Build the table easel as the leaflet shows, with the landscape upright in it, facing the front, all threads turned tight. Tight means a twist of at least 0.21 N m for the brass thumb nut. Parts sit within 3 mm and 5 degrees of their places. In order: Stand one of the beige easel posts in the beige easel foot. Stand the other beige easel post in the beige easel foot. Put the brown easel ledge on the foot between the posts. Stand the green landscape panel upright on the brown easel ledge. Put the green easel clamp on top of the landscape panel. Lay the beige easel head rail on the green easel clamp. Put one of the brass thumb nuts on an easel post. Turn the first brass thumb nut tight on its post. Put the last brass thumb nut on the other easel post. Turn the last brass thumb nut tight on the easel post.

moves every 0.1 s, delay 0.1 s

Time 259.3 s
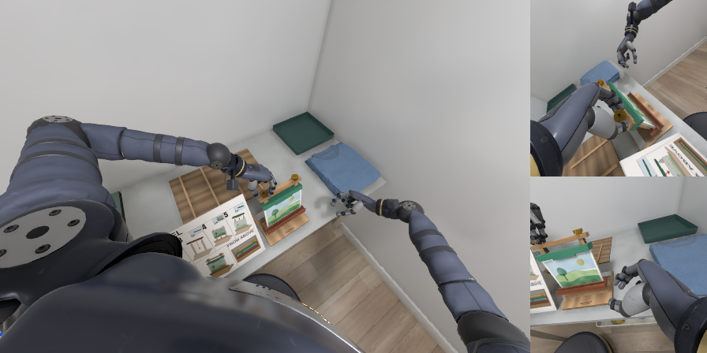C556 R568663325426565483478500598025t516527624i523568626m507567625r490540566l478539560e603614234 L496639329512598482405506470022t516472624i524435625m507434625r490460559l479460553e392567320 E522555

L500500499497479504500t500503500i500497500m500497500e497518492
L500500499497472505500t500503500i500496500m500496500e498525490
L500500500496467507500e503532491
L501500500495457508500i500498500m500499500r500500502l500500502
L501500501495450509500t499501500r500499504l500500503
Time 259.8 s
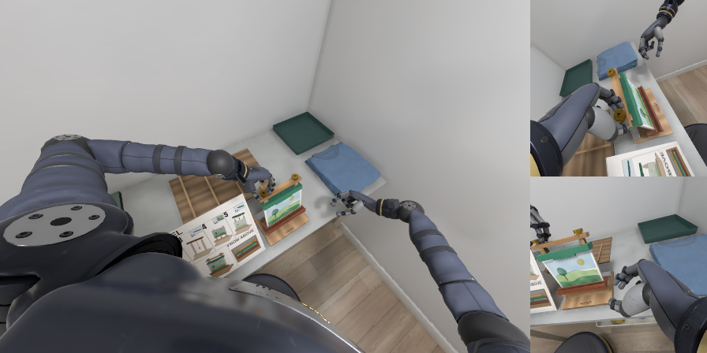C556 R568663325426565483478500598025t516527624i523568626m507567625r490540566l478539560e603614234 L496639329511598481428495431030t516475624i523431626m507430625r490460560l478460554e392576317 E522555

L502499501495447510500
L502499500494447510500t499495500i501505500m500505500r500500504l501501504
L501500499494447510500
L500500499495456509500t500495500i500505500m500505500
L501500499496474507500t500498499i499500499m500501499
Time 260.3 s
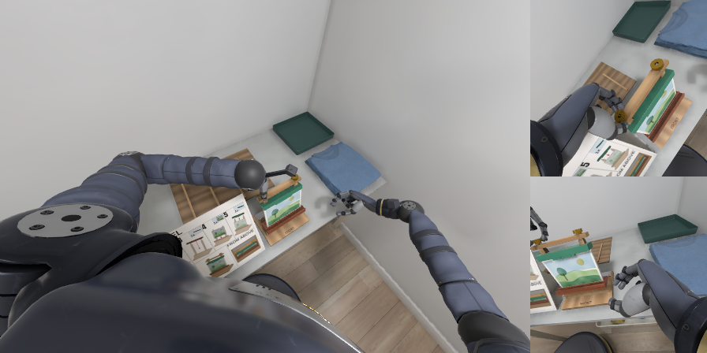C556 R568663325426565483478500598025t516527624i523568626m507567625r490540566l478539560e603614234 L496639329513598483517480403023t515472625i524435625m507433626r490460566l479461559e411594322 E522555

L500501499499499502500t502492498i499502499m500503498r500499498l500499498
L500501499503527496500t503487496i499505498m499505497r500500497l500500497e474483499
L499500499506546492500l501500497
L498500499506553491500t500488497i499507499m500506499r500500497l501500497
L499500499506554490500t499489497i499508498m500505499r500500497
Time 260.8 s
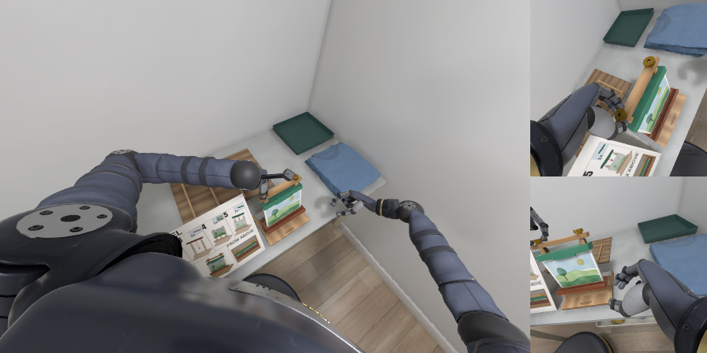C556 R568663325426565483478500598025t516527624i523568626m507567625r490540566l478539560e603614234 L496639329511598482485484402020t517470624i523434625m506435624r491460563l479461557e408592321 E522555

L500500499506553490500l500500498e461465487
L500500499506549491500r499500497l500500498
L500500500505541492500e485474498
L499500501504535492500r500499497l500499498
L499500501503530493500t500492498i500505499m500503499r500500499
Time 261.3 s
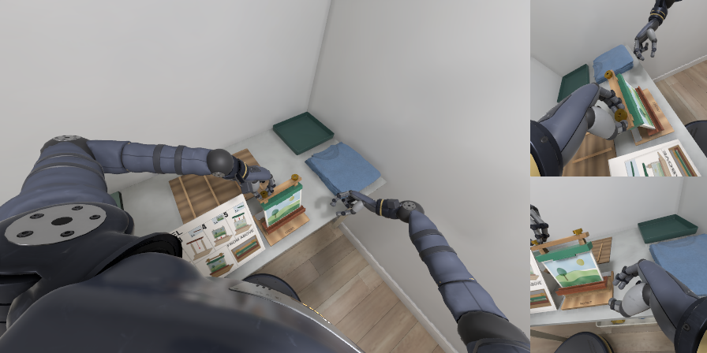C556 R568663325426565483478500598025t516527624i523568626m507567625r490540566l478539560e603614234 L496639329511598483414500449020t515470624i523435625m506435625r490460559l479461553e392576317 E522555

L500499501502520495500t500498500i500501500m500501500r500500501l500500501
Lt500501500i500499500m500499500
L501500499498491502500t500502500i500498500m500498500e498508496
L500500499497476505500t500503500i500497500m500496500e498519491
L501500499496468506500e501527489
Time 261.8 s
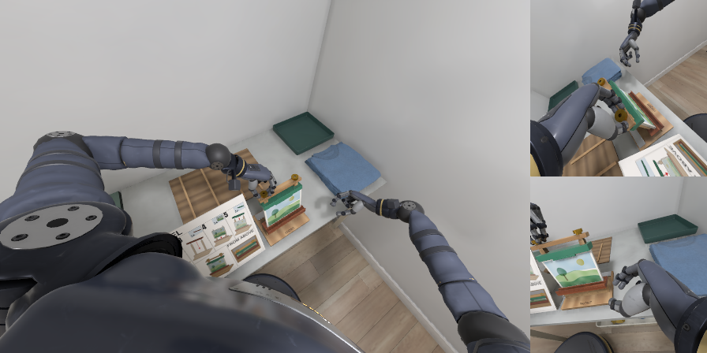C556 R568663325426565483478500598025t516527624i523568626m507567625r490540566l478539560e603614234 L496639329511598482408503460024t516473624i524433625m506434625r490460560l478460554e391574317 E522555

L501500499496461507500e508537489
L501500500495453509500t500502500r500500502l500500502
L501499501494447509500t499502500i500499500m500499500l501501504
L501499501494446510500t499497500i500502500m501502500r500500506l501501505
L501500500494447510500t499495500i500505500m501504500
